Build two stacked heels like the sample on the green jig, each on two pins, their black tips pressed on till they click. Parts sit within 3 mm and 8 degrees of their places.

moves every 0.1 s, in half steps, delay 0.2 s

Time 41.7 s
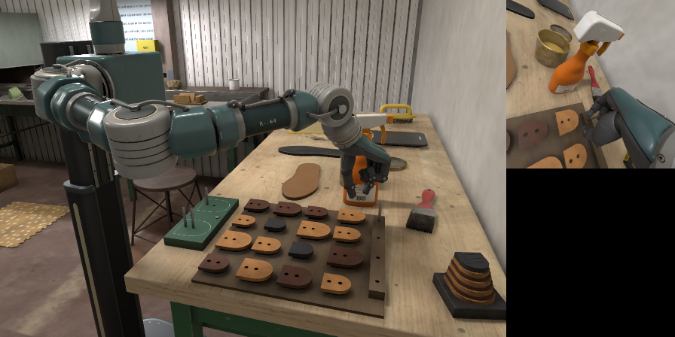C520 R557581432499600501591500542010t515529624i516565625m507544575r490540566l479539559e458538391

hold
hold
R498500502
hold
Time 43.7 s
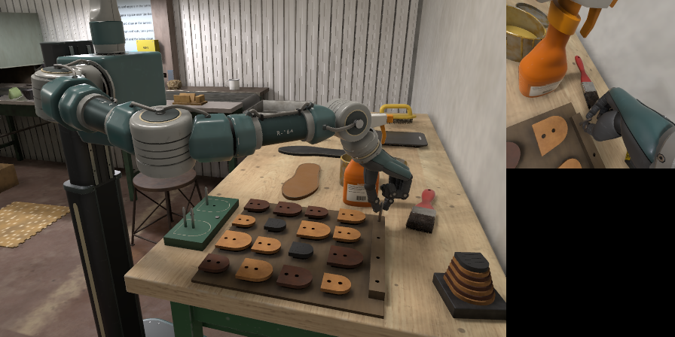C520 R565588429500600500596500529000t515538624i516557625m506544575r490540566l479539560e463541397

Rl500500499
Rm500500498
Rt500502500r500500499
hold
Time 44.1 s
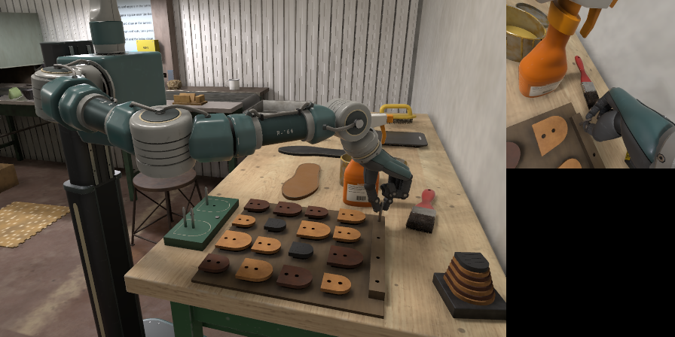C520 R565588429500600500596500529000t515537624i516557626m506544574r490540566l478539559e463541397

Rl501500499
hold
Ri500498500
R498500502
R494500502i500498499
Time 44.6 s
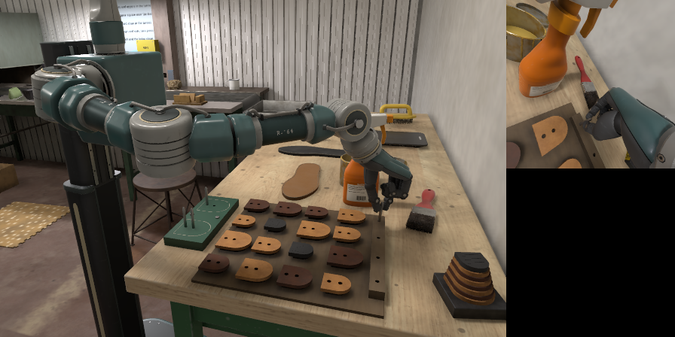C520 R565588429500600500596500529000t515538624i516557626m506544573r490540565l479539558e463541397

R494492500
R494478500e498486496
R498464502500492500500t501501500e500482500
R496458504500480500500e506480504
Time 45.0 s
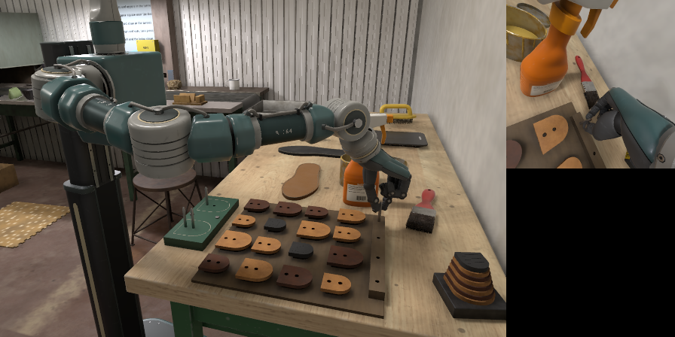C520 R564587429500600500596500529000t515538624i516557625m506544573r490540565l479539558e463541396

R485458509500470500500
R465456512500466500500i500499500
R437464518500466500500t500502499
R412474526500466500500
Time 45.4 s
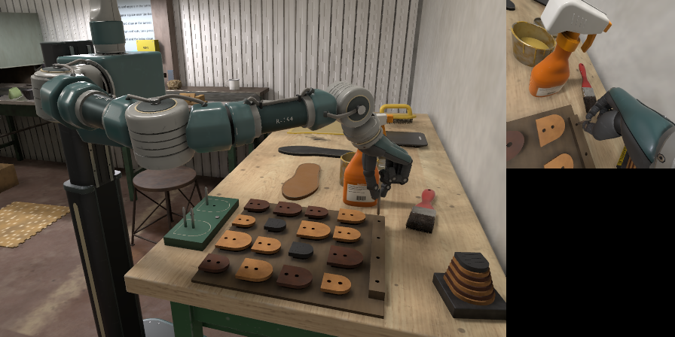C520 R563580430500600500590500543000t516538625i516556625m506544573r490540565l479539558e463537396

R396484531500466500500
R390488534500464502500
R390488534500464502500e443504456
R390490534500466502500
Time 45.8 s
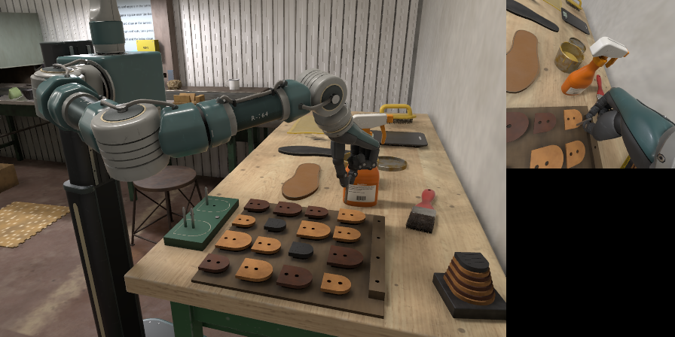C520 R545574434501600500578499563000t516538624i516557626m506544573r490540565l479539558e454537387

R390488534500466502500
R388490534500466502500
R390490534502466502500t499501500
R390494534502466502500e452500475
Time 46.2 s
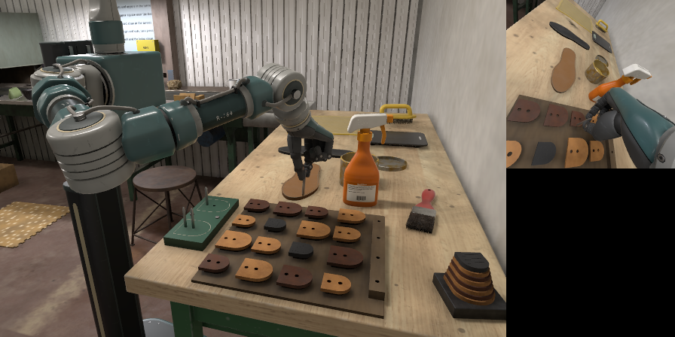C520 R523572440501600500560500580000t516538624i516557626m506544573r490540565l479539558e442538378

R390496534500464502500
R390496534500464502500
R390498534500472502500
R390500534
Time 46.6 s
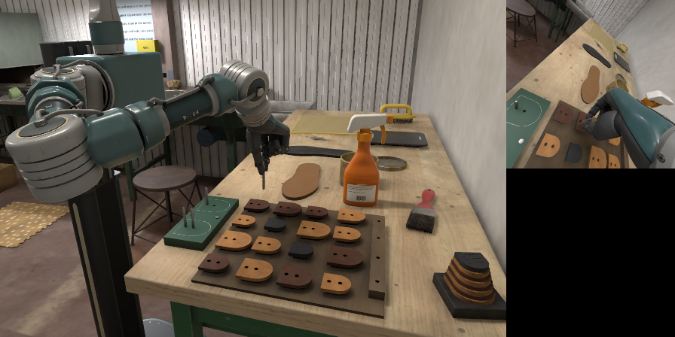C520 R501571446501600500540500592000t515538624i516557626m506544573r490540565l479539558e432538373

R398510531
R412526526
R439538520
R469542512e474512496
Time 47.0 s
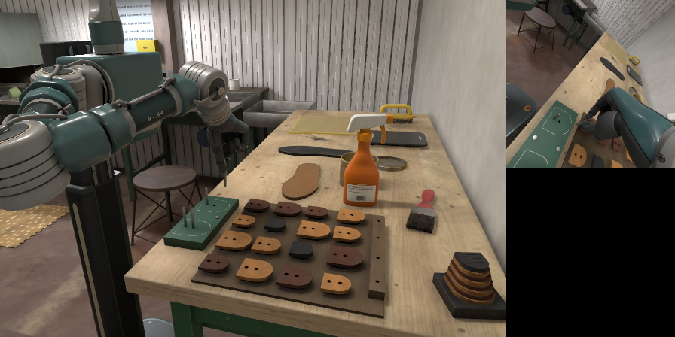C520 R480572451501600500531500595000t515538624i516557626m506544573r490540565l479539558e422540369

R490532507
hold
Rt501501499
hold
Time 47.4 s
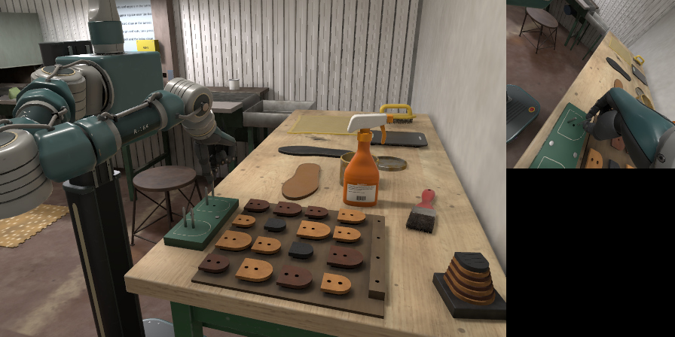C520 R474579453500600500531500595000t515538624i516557626m506544573r490540565l479539558e416542368

R500500502
R500502502t500501500
R500512504
R501520508
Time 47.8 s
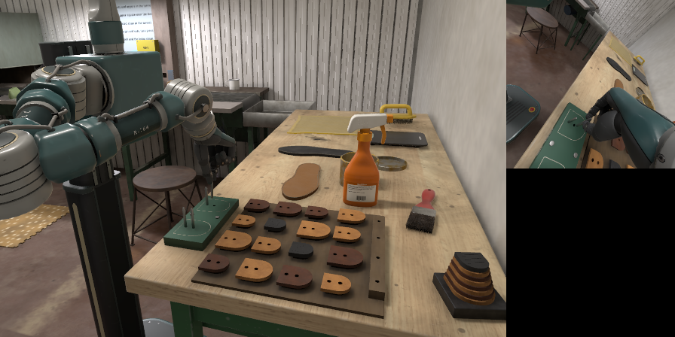C520 R474579453500600500531500595000t516538624i516557626m506544573r490540565l479539558e416542368

R503524508
R503522508
R500520504
R496520502
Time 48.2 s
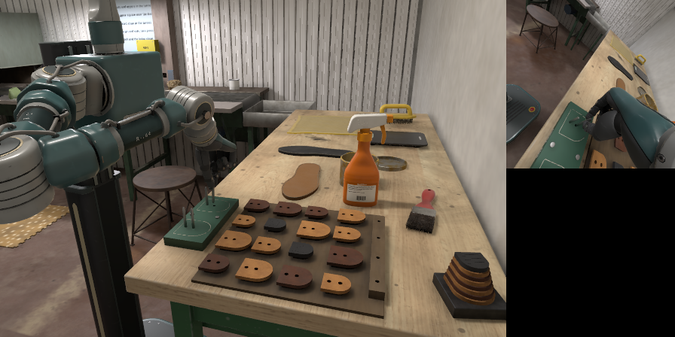C520 R474583454500600500531500595000t516538624i516557626m506544573r490540565l479539558e417544369

R496520498
R496518498
R498512498
hold
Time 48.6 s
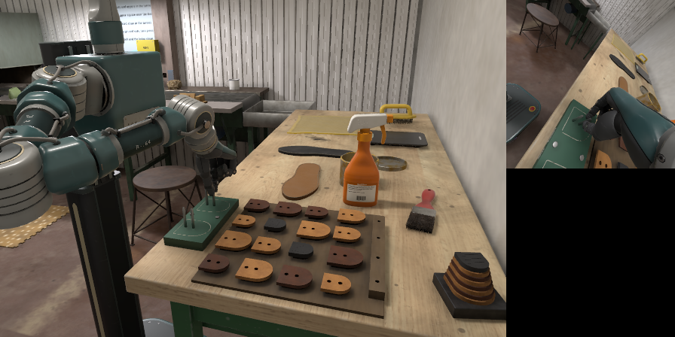C520 R474587454500600500531500595000t516538624i516557626m506544573r490540565l479539558e416546369

hold
hold
R498500504
R498500506
Rt500501500i500499500
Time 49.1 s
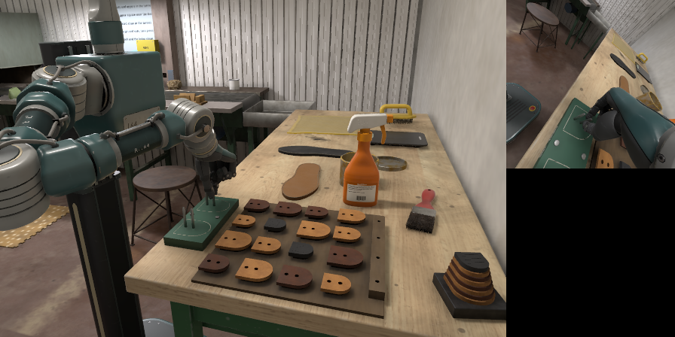C520 R474588453500600500531500595000t516538624i516557626m506544573r490540565l479539558e415546369

R500500504t500499500i500501500
Rt500498500i500502500
Rt500497500i500502500
Rt500497500i499503500
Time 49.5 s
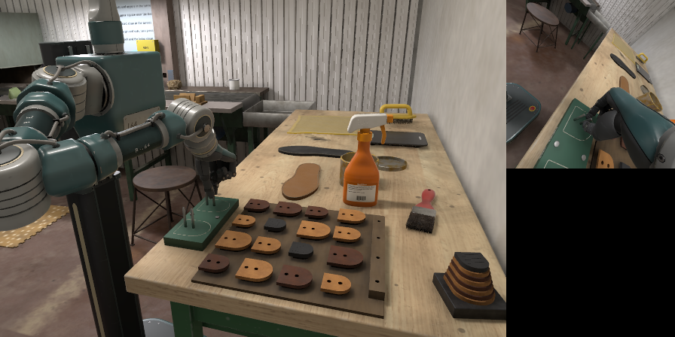C520 R474588454500600500531500595000t515537624i516557626m506544573r490540565l479539558e415547369

Rt500496500i499504500m500500501r500500501l500500501
hold
Rt500497500m500500501l500500501
hold
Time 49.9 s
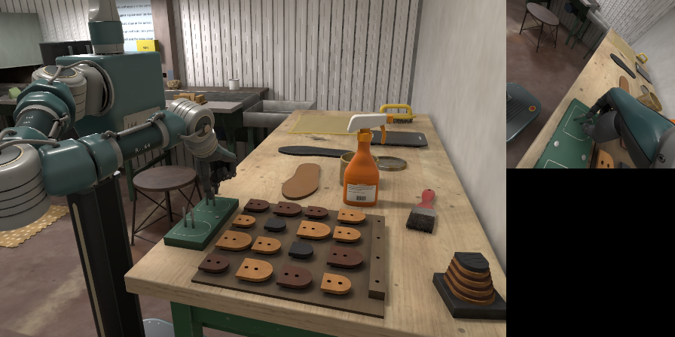C520 R474588454500600500531500595004t515533624i515561626m506544573r491540565l479539559e415547369

R498496502
R500478502
R502458502
R502448504
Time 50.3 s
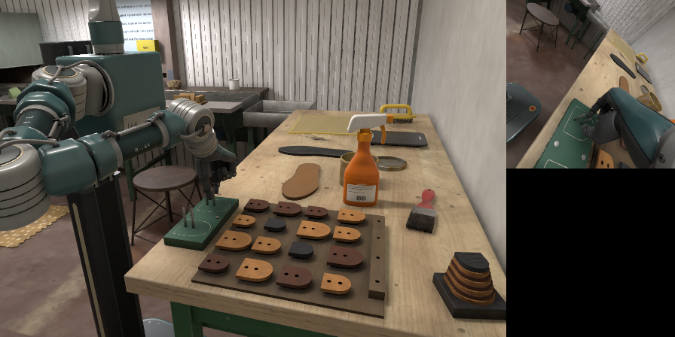C520 R474588453500600500531500595007t515531624i515562626m506544574r490540566l479539559e415546369

R500452504
R500468504
hold
hold
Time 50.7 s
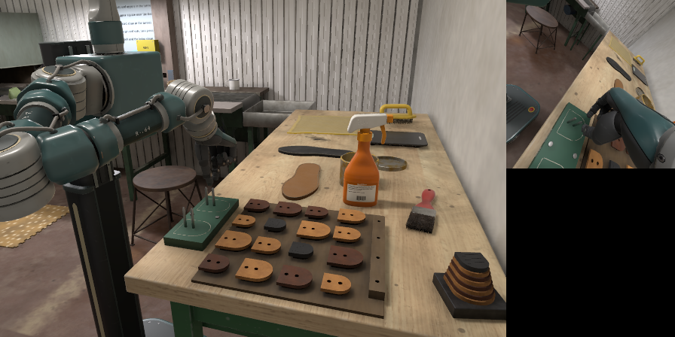C520 R474578454500600500531500595007t515531624i515562626m506544574r491540566l479539559e417543369

hold
hold
hold
Ri500502500m500499501
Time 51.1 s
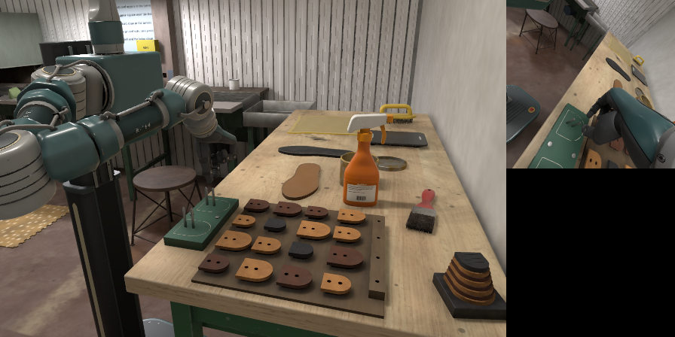C520 R475578453500600500531500595007t515531624i515562626m506544574r491540566l479539559e417542369

Rt500493502i500511502m499500508
Rt499478502i500524502m498510530
Rt500465500i503534500m499537546
Rt500465497i507531497m500558539
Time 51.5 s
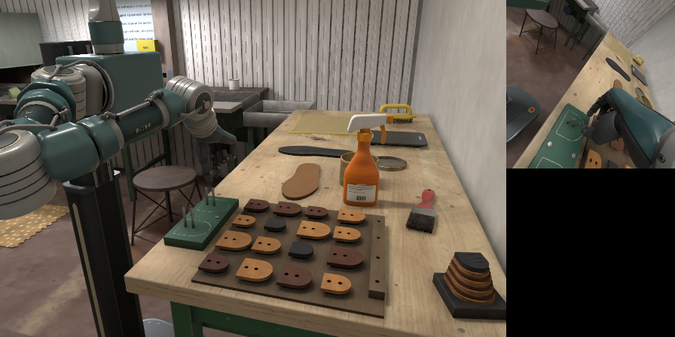C520 R475578453500600500531500595014t515527626i515569627m506543580r491540566l479539559e417542369

Ri506520496m502545518
Ri505508498m502527503
Rm501511500
hold
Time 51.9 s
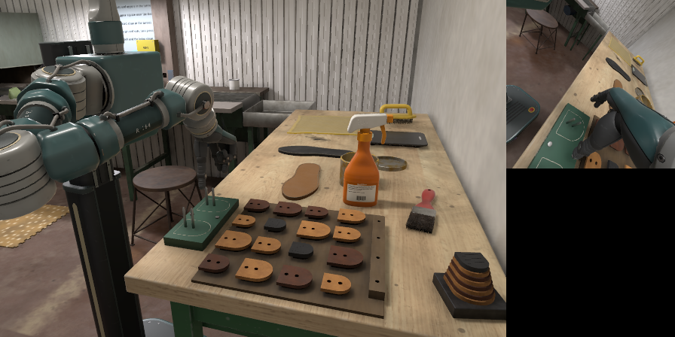C520 R475578453500600500531500595096t515489624i521604625m506598625r491540566l479539559e417542369

hold
R505498484t500508501i500496501m500496499
R511498461t500514502i500490501m500490500
R520504434t500515501i500487501m500489500
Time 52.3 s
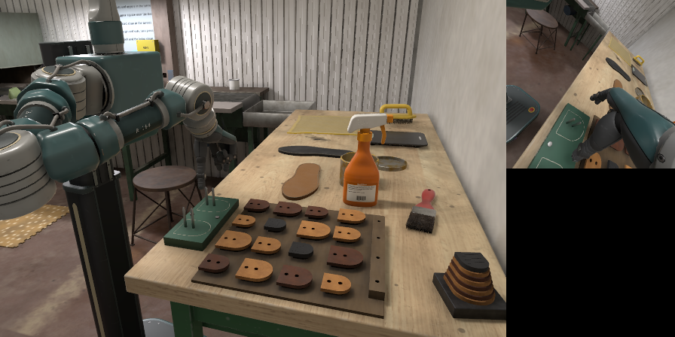C520 R475578453500600500531500595096t515488623i523605625m506606626r491540566l479539559e417542369

R524514418t500504500i500489500m500488500e455494491
R528524408t500503500i500497500m500495500
R528530406t500502500i500497500m500495500
R526540410i500502500m500501500
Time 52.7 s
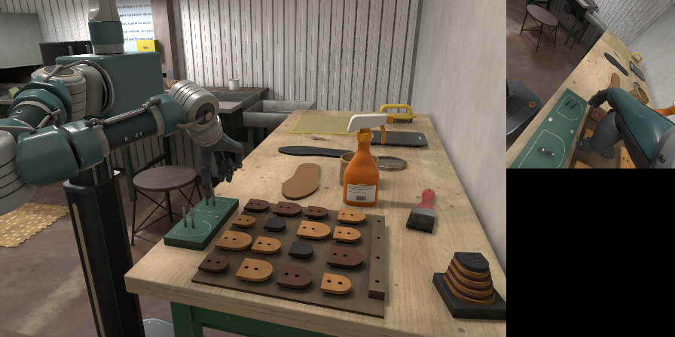C520 R479579439500600501531499595074t515502625i523590626m506592625r490540566l479539559e411542367

R524544418498500500500t500501500i501500500m500498500
R520540436i500501500m500499500
R513528457
R507514479t500501500i500498500
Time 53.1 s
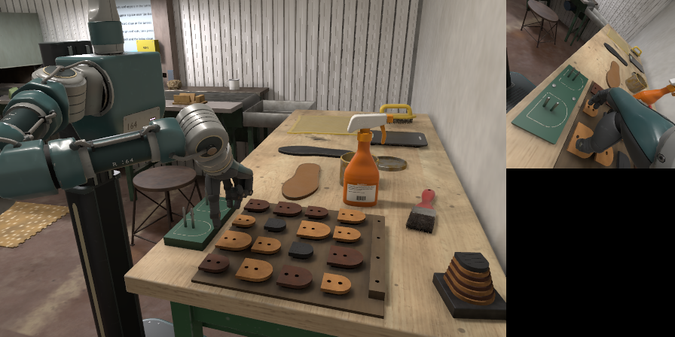C520 R485587421500600501531499595071t515504625i524591626m506590625r490540566l479539559e405543367

R502504494t500500499i500501500
Rt500500499r500501499
R498500504r500500501
Ri500497500
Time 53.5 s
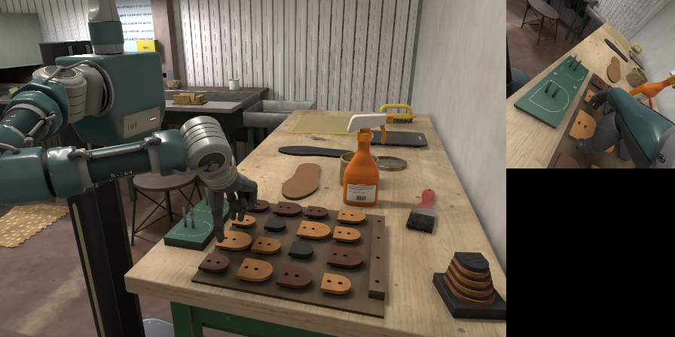C520 R486590417500600500531499595070t515505624i524591626m506589625r491540566l479539559e404544367

Rt500500501
R498500502
R498512500
R498524498t500503500m500498500
R498530498t500501500i500501500m500499500r499500499
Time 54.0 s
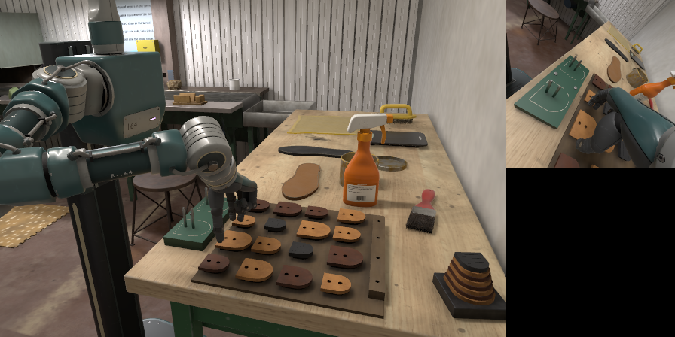C520 R486591417500600500531500595070t515504625i523589626m506589625r491540566l479539559e404544367

R498526500t500506500i500498500m500497500r499501498l500500499
R498518504t500503500i500497500m500495500r500501500l500500501
R500508504t500503500i500492500m500495500r500500501l500500501
Rt500503500i500497500m500495500r500500501
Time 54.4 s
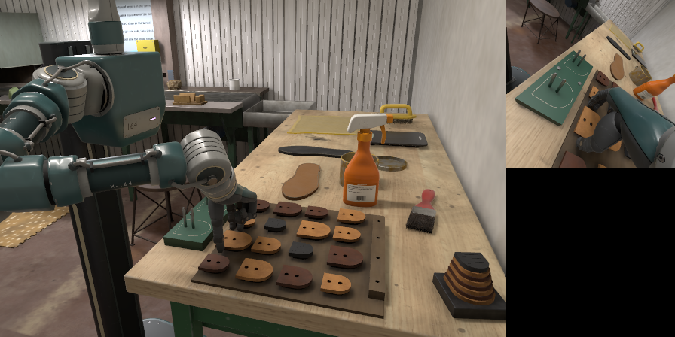C520 R486596416500600500531500595064t515508625i523588626m506587625r490540565l479539559e404546367

Ri500497500m500496500
Rt500499500i500501500m500499500
R498500502t500503500i500498500m500498500r500500499l500500499
Rt500508499i500496499m500496499r500500497l501500497
R498488502t500512499i500495499m500495499
R498466502500498500500r500500497l501501497
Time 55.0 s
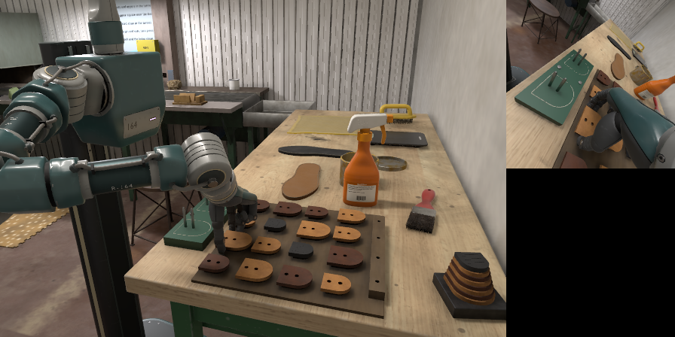C520 R486597416500600500531500595058t515509625i523583626m506582626r490540566l478539560e404547367

R498442504t500512499i500493500m500493499r500500497l501500497e502476496
R496430506r500500497l500500498
R481432515500498500500r500500497l500500498
R454444529t501512499r500500497l500500498
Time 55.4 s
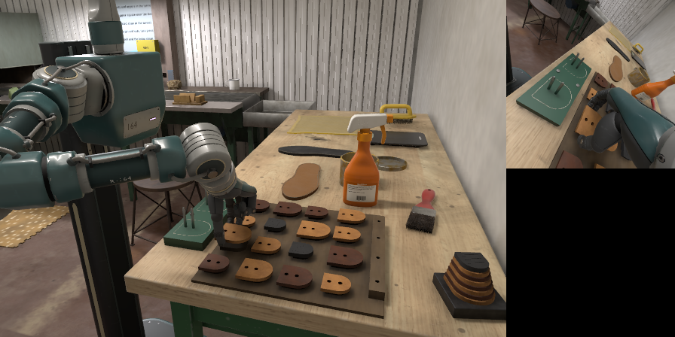C520 R486591416500600500531499595056t515511624i524582625m506582625r490540562l479540556e404545367

R425462543
R406482555500498502500r500501498l500501498
R411502552
R435516539500498500500
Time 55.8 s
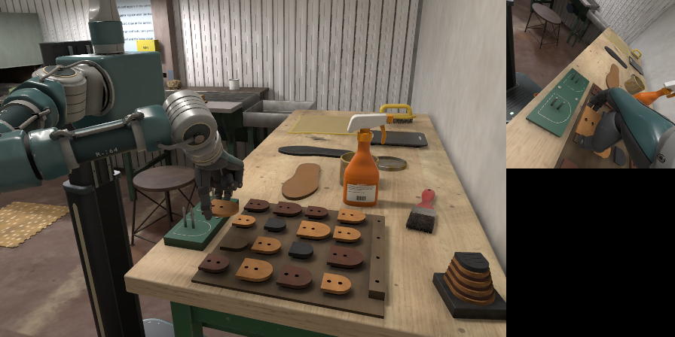C520 R478580421501600500530500596055t515511624i524581626m506581625r490540559l479539553e398540366

R463518523r500501499l500501499
R485512511
hold
Rr499501499
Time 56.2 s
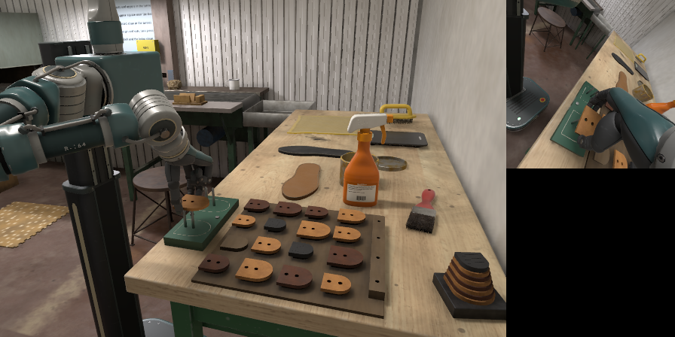C520 R464582428501600500528500596055t515511624i524581626m506581625r490541557l478541552e388539366

hold
hold
R500502502
R500508502
R500512502
